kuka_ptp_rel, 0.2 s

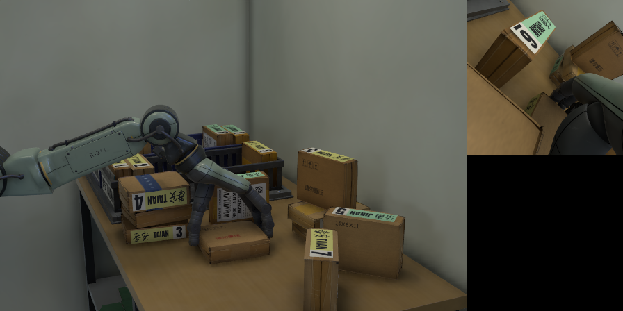R joints 22 -1 111 -3 -72 -15, 530 -187 23, -4 -20 -98, 98 -19 0, 115, tips 20 -14 146, 27 130 145, 5 128 149, -16 128 144. Torso joints 617. Base. Camera -22 -1221 521, 46 84 -27, 88 -48 -1

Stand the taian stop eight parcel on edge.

PTP_REL {A1 0.03, A2 0.29, A3 1.54, A4 0.05, A5 -1.78, A6 -0.11}
GRIP(109.2)
